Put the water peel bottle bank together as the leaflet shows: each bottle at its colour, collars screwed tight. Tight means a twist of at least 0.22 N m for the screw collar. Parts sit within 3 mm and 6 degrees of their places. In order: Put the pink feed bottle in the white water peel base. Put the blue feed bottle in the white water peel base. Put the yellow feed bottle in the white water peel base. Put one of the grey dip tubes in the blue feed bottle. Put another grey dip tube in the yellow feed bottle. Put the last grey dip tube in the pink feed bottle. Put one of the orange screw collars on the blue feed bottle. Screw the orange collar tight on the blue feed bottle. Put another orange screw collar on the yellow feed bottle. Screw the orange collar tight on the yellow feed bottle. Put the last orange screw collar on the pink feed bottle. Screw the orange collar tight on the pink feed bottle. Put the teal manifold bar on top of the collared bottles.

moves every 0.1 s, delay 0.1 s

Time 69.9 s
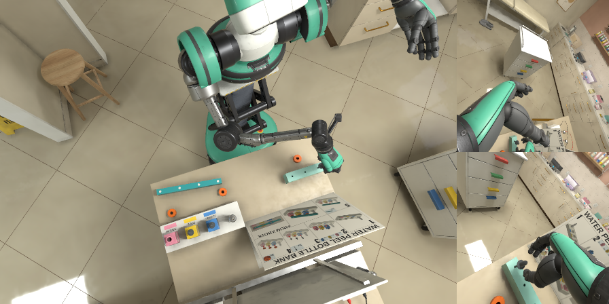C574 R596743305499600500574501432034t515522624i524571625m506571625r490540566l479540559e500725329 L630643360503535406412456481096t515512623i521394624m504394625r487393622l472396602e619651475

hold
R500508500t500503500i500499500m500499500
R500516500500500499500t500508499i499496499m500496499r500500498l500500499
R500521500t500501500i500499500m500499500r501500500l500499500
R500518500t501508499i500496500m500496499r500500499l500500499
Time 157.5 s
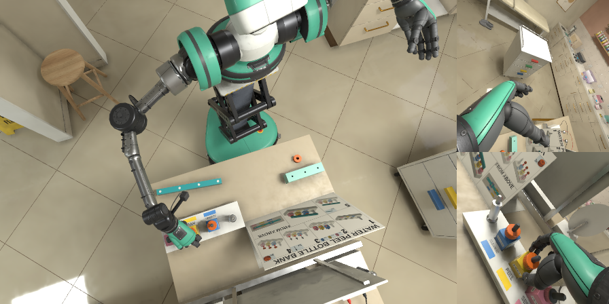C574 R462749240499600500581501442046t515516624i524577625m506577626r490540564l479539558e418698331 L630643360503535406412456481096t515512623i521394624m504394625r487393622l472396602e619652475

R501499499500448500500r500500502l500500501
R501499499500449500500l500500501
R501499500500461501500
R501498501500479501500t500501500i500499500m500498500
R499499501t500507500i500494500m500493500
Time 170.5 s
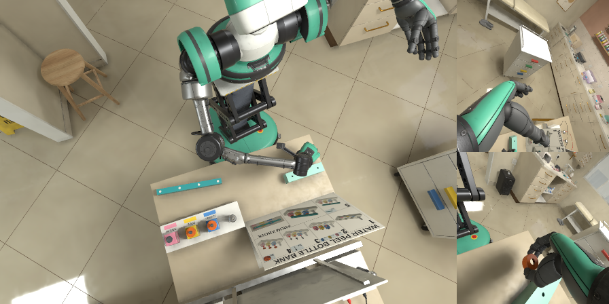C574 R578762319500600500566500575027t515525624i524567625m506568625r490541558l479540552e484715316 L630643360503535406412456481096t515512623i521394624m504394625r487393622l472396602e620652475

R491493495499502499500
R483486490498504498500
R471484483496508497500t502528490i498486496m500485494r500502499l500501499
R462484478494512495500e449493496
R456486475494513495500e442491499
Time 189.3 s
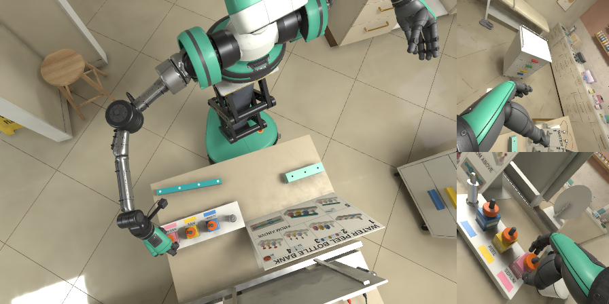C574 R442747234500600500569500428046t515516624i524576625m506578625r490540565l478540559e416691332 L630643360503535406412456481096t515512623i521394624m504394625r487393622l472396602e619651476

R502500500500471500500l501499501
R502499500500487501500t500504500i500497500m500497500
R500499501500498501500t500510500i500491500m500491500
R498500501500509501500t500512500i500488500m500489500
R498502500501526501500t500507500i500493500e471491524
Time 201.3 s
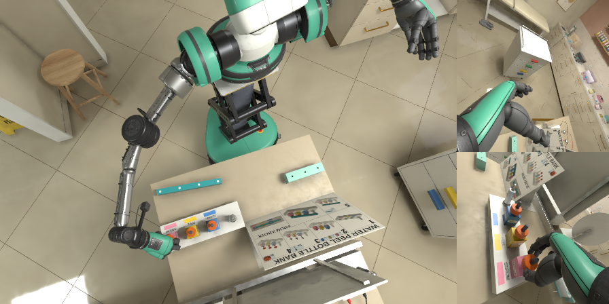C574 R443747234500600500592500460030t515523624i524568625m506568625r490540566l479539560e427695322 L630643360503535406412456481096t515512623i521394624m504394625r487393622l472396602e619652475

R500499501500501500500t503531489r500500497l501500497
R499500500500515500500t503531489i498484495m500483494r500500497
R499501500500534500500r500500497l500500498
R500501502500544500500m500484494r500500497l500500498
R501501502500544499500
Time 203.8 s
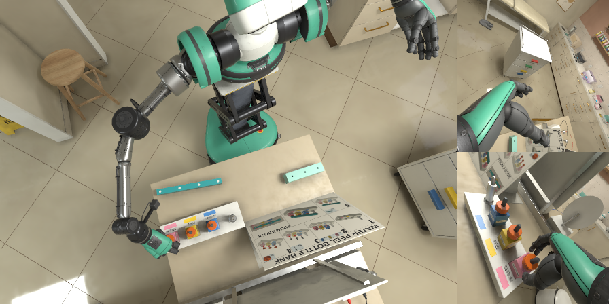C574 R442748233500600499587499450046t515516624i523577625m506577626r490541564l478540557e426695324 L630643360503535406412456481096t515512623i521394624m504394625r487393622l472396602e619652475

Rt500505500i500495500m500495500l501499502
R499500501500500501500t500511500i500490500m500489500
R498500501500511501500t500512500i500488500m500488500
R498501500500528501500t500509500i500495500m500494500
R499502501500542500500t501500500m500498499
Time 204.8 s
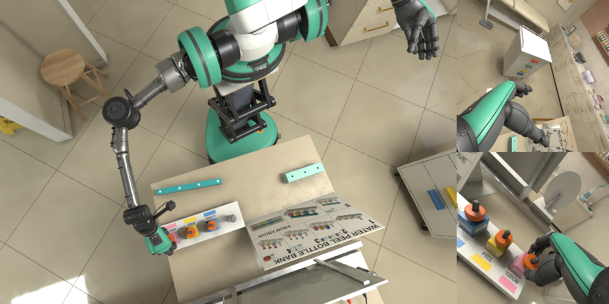C574 R442748234500600500538500407027t514525624i524567625m506568625r490541563l479539557e413687336 L630643360503534406412456481096t515512623i521394624m504394625r487393622l472396602e619652475

R501501500501544500500l501501498
R500502500500549500500t504530489r500500497l500500498
R500501500500545501500t502518495i498491498m499490497r500500499e513511485
R500501500500528501500t500502500i500499500m499499500r500500501l500500501
R501501500500502501500t500499500i500501500m500501500
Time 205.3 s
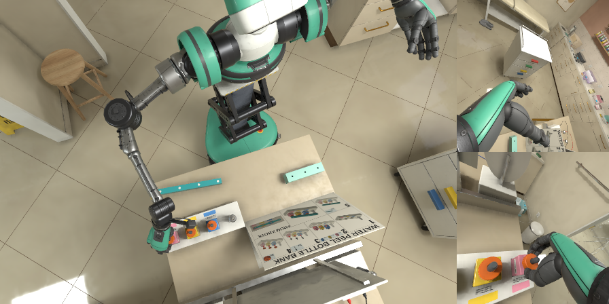C574 R442748234501600500462500408027t514525624i524567625m506568625r490540560l479539554e415689333 L630643360503535406412456481096t515512623i521394624m504394625r487393622l472396602e619651475

R500501501501474501500t500499500i500502500m500501500
R500501501501457500500t500499500i500502500m500502500
R499500501500453500500t500498500i500502500m500502500
R499499500499456500500t500492500i500507500m500508500r500500502l500500502
R499498499499458500500i499508500m500506500l500499502
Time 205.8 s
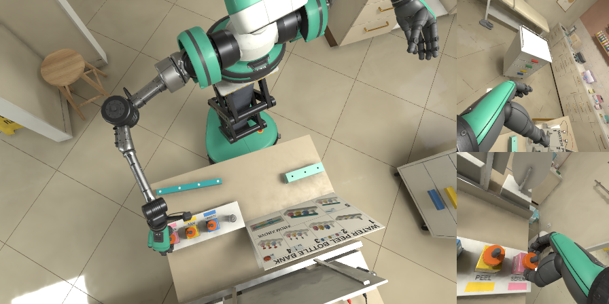C574 R443748234500600501501501400034t514523625i524571626m506571626r490541561l479540555e412686336 L630643360503534406412456481096t515512623i521394624m504394625r487393622l472396602e619652475

R499498498499458499500t501495500i499505500r500500502l500499502
R499498498499458499500r500500502l500500502
R499499498499457499500i500499500l500500502
R499499499500455500500r499500502
R500500499500457500500
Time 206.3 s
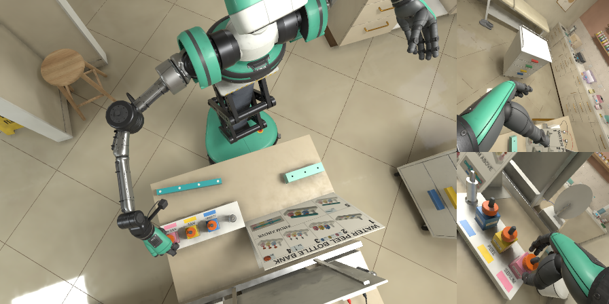C574 R442748233500600500569500427047t515516624i524578626m506577626r491540565l479539558e417690331 L630643360503534406412456481096t515512623i521394624m504394625r487393622l472396602e619652475

R502499500500471500500t500501500r500500501
R502499501500486501500t500504500i500496500m500496500
R500499501500497501500t500509500i500491500m500490500
R498500501500507501500t500512500i500488500m500487500
R498501500500524501500t500502500i500499500m500498499
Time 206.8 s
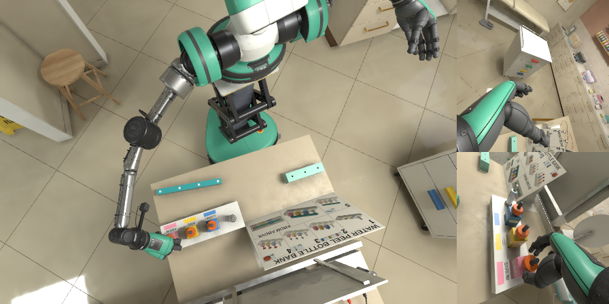C574 R443748234501600500593500463038t515520625i524573626m506573626r490540566l478539559e429695321 L631643360503535406412456481096t515512623i521394624m504394625r487393622l472396602e619652475

R499502500500539500500t501510497i499496498m500496497r500500499l500500499
R500502502500545499500t502523493i498491497m500490495r500500497l501500498
R501501502500544499500t504531489i498484495m500485494l501501497
R502500501500543499500r500500497
R502501501500542500500i498483496m499484495r500500497l501500498
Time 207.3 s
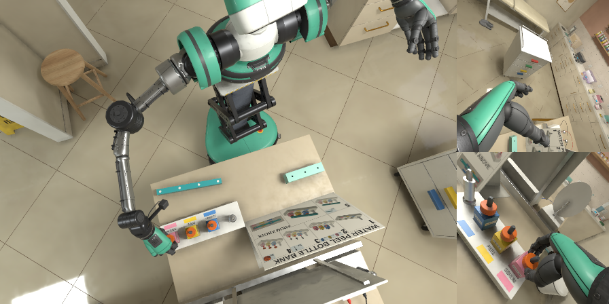C574 R442748234500600500555501416028t514526624i523569625m506569625r490540563l479539557e414689334 L630643360503534406412456481096t515512623i521394624m504394625r487393622l472396602e619652475

R502501501500541500500r500500497l500500498
R501501500500542500500r500500497l500500498
R501501500500548500500
R500501500500549501500t503521494i499488497m500489497l500500499e513512485
R500500500500534501500t501506499i500497499m500497499r500500501l500500501
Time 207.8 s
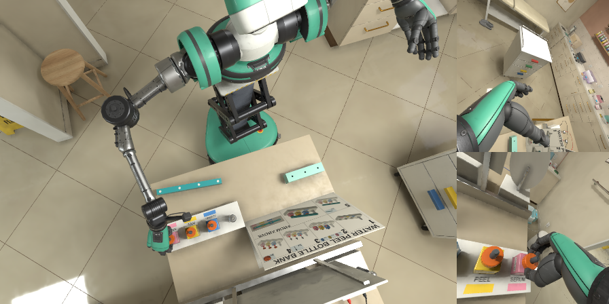C574 R442748234501600500473500404028t514526624i523569625m505568625r490540559l479540554e414688334 L630643360503535406412456481096t515512623i521394624m504394625r487393622l472396602e619652475

R501500500500511501500t500499500i500501500m500501500
R500500500501482500500t500499500i500502500m500501500
R500500501501460500500t500499500i500502500m500502500
R499500501500454500500t500498500i500502500m500502500
R499499500499456500500t500494500i500506500m500507500r500500501l500500501
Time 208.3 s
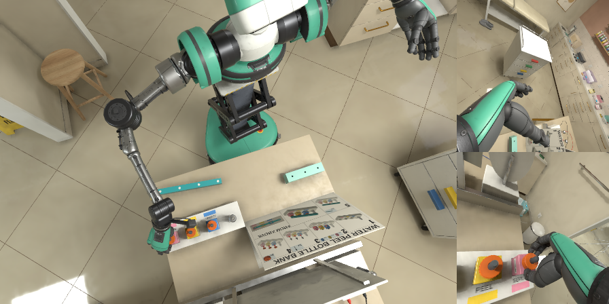C574 R443748234500600501480501402032t514523624i524571626m505570625r491540560l479540555e413687335 L630643360503535406412456481096t515512623i521394624m504394625r487393622l472396602e619652475

R499499499499459499500t500493500i500507500m500508500r500500502l500500502
R499498499499459499500t501495500i500504500m501505500l501499503
R500498499499458499500m501501500r500500502
R500499499499457500500r500500502l500500502
R499499498499456500500
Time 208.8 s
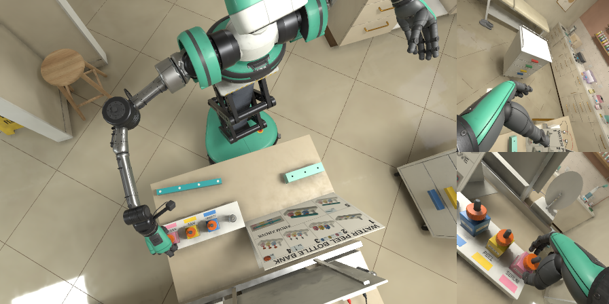C574 R442748234500600501552501415046t515517624i524578626m506578625r491540563l479539558e414688334 L630643360503535406412456481096t515512623i521394624m504394625r487393622l472396602e619652475

R499499498499455500500r499500502l500500501
R501499499500465500500l500500501
R502499500500480500500t500501500i500498500m500499500r500500502
Rt500507500i500493500m500493500
R499500501500501501500t500512500i500488500m500488500
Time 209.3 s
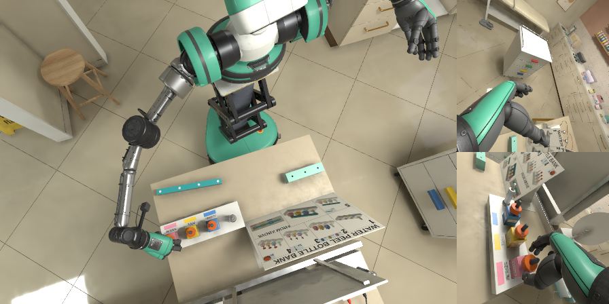C574 R443748233501600500592499462046t515517624i524577626m506577625r490540565l478539559e428695322 L630643360503535406412456481096t515512623i521394624m504394625r487393622l472396602e619652475

Rt500511500i500489500m500489500
R500500501500502500500t500503500i500494500m500495500
R500500500t501508498i499496498m500497498r500500499
Rt502521494i498491497m499492496r500500497l501500498
Rt503532489i498486495m499487494
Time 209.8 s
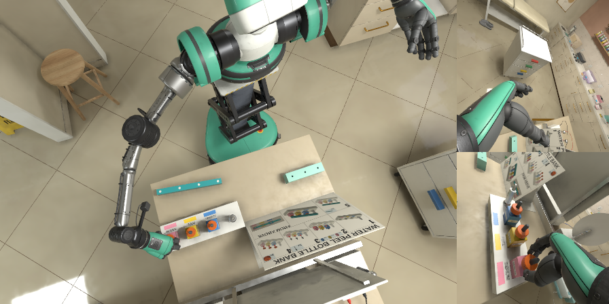C574 R442748234500600500592499460030t515522625i524567626m506568626r490540566l478539559e428695322 L630643360503535406412456481096t515512623i521394624m504394625r487393622l472396602e619652475

R500500500500503500500t503531488i498485495m499486494r500500497l501500497
R499500500500519500500t504532489i498483495m500484494r500500497
R499501500501536500500t504531489r500500497l501500497
R500501502500544500500r500500497
R501501502500544499500t504530489i497484495m500485494r500500497l500500498
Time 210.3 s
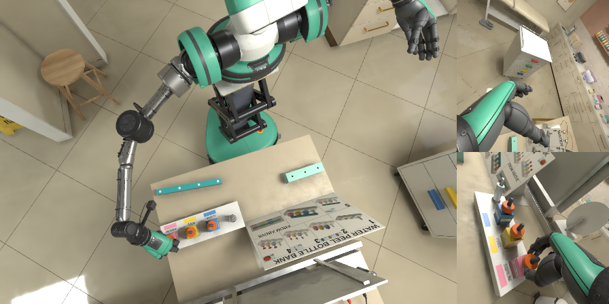C574 R442748233500600501574501433027t515525624i524567625m506567625r491540561l479539555e417691331 L630643360503535406412456481096t515512623i521394624m504394625r487393622l472396602e619652475

R501502501500539499500t504529490i497485496m499486495l500500498
R500502501500533500500t504528491i498486496r499501498l500501498
R500501501500520500500
R500501501500509500500t505527491m500486495r500501498l500501499
Rt507526492r500501499l500501499
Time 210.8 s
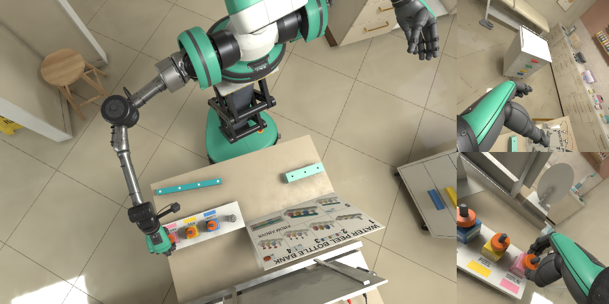C574 R442748233500600499530499405027t512525624i524567625m505568625r490540558l479540552e412686336 L631643360503535406412456481096t515512623i521394624m504394625r487393622l472396602e619652475

Rt507525492i497487496m500486495
R500501501501501500500i497488496m500487495r500501499l500501499
R500501501501509500500t507524492r500501499
R499501501501519500500r499501499
R499501501500525501500t508525492i498487496m499486495r499502499
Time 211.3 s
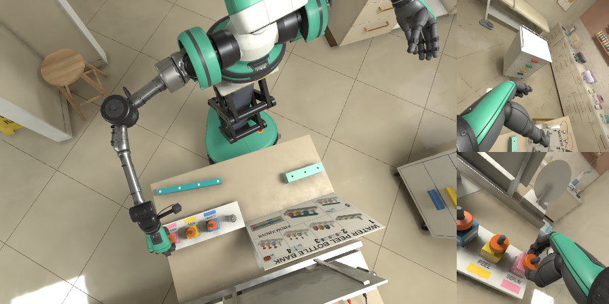C574 R442748233501600500524500403028t512525624i524567625m506569625r490542556l478542551e412686336 L630643360503535406412456481096t515512623i521394624m504394625r487393622l472396602e619652475

R499501501500526501500t509527491i498486496m499485494
R499501500500518500500t510528491i498486496m499484494r500501500
Rm499483494
Rt511528491
hold
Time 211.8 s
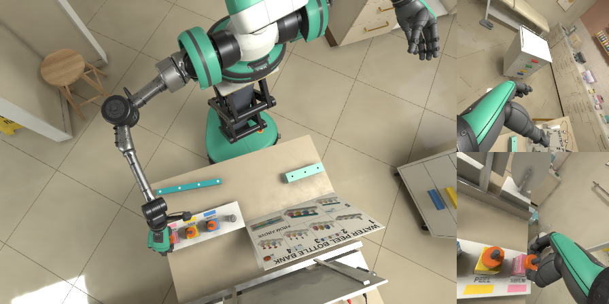C574 R443748233501600499493499400027t511526624i524565625m507569625r490543556l478542551e412686336 L631643360503535406412456481096t515512623i521394624m504394625r487393622l472396602e619652475

Rt510522493i498490497m499486495
R498501501t504508498i499496499m499495498
R498500501501502501500t500499500i500501500m500501500
Rt500499500i500501500
R498498501t500498500i500502500m500501500
R499487500t500498500i500502500m500502500
R500475501t501495500i500506500m500504500r500499501l500500501
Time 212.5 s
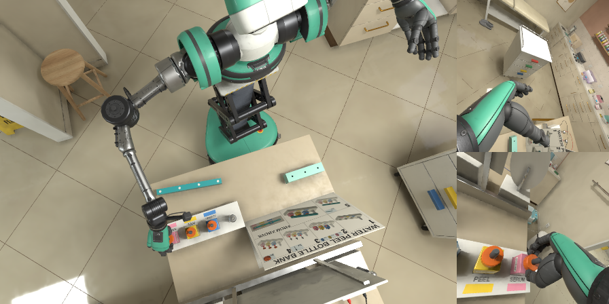C574 R442748234500600500492500400031t511523624i525567625m507572625r490543556l478542551e412686336 L630643360503535406412456481096t515512623i521394624m504394625r487393622l472396602e619652475

R502471508497499500500t502493500i499509500m500507500r500498503l500498504
R505475518494497501500t503495500m499504500r500497504l500499503
R508488532490495503500r500499506l501498505e483468528
R511504544488494503500t502499501l500500503
R513516552487494503500r500500503l500500503
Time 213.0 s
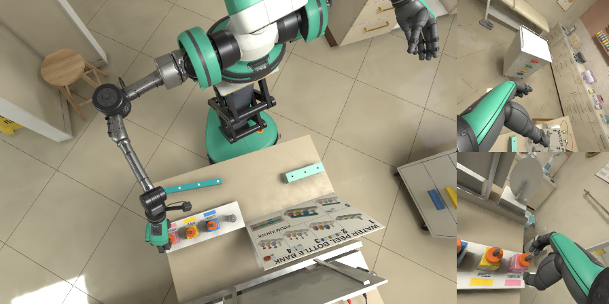C574 R444737240498600491495491400045t514517624i524577625m506578626r490540561l478540555e407677343 L630643360503535406412456481096t515512623i521394624m504394625r487393622l472396602e619652475

R515520554489494502500r500500502l500500502
R516521553496493500500r500500502
R515522550505493499500r500500502l501500501
R512524547511494499500l501500501
R512525545514494498500
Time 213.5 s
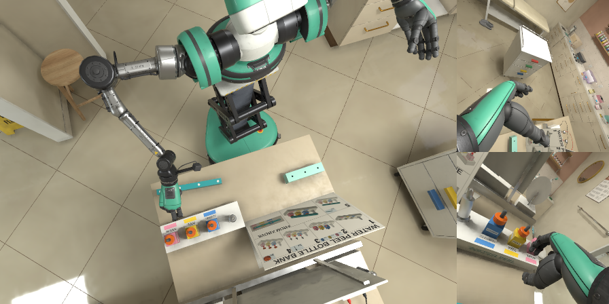C574 R451746266496598479507479402046t515516625i524577625m506578626r490541565l478540559e403663357 L630643360503535406412456481096t515512623i521394624m504394625r487393622l472396602e619652475

R511527541514494498500l500499501
R510527535513494498500r500500501
R507528524
R504526513504499499500
R501518505
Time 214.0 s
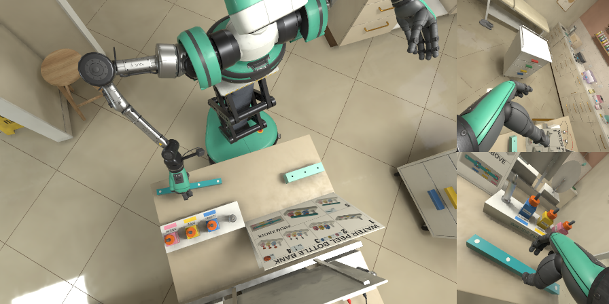C574 R457761286500600499516499401046t515516625i524577625m506578626r490540566l478539560e403663357 L630643360503535406412456481096t515512623i521394624m504394625r487393622l472396602e619652475

R500509502
hold
R500500500
hold
hold
R498506497t500502500i500498501m500498500
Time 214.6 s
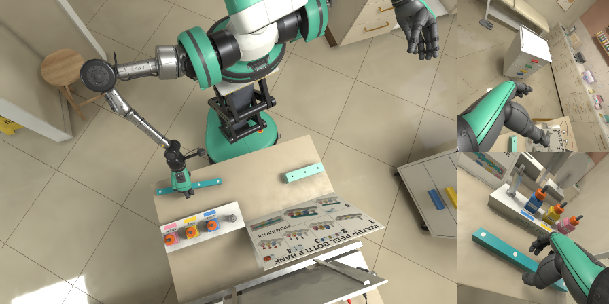C574 R457765287500600500516500401046t515516625i524577625m506578626r490541566l478539560e403664356 L630643360503535406412456481096t515512623i521394624m504394625r487393622l472396602e619652475

R497512495500499501500t501505499i500499500m500498499r500500499
R498516496t500502500i500499500m500498500r500499500
R499515498
R500509499t500499500
R500503500
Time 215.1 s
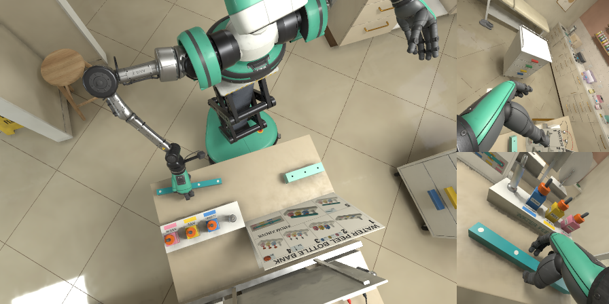C574 R456771286500600500517500401042t515519624i524576625m506575625r490540566l478539560e404668353 L630643360503535406412456481096t515512623i521394624m504394625r487393622l472396602e619652475

Rr500501500
Rt500503500i500497500m500497500
Rt500508500i500492500m500491500
Rt500512500i500488500m500488500
Rt500511500i500488500m500488500
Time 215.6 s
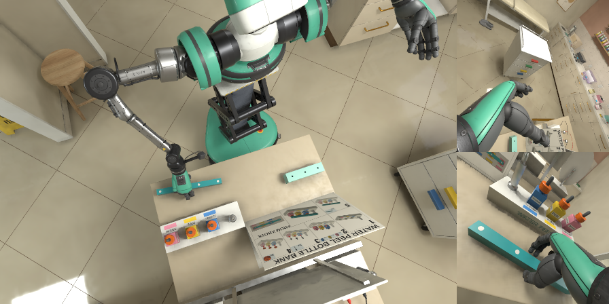C574 R456772286500600500517500401035t515522624i524572625m506572626r490540566l478539560e404668353 L630643360503535406412456481096t515512623i521394624m504394625r487393622l472396602e619652475

Rt500506500i500495500m500494500
Rt500500499m500498499
Rt501512496i499494498m500494497r500500498l501501499
Rt502524491i498489496m499488494r500500497l501500497
R500498500t504532488i498485495m499485493r500500497l501500497
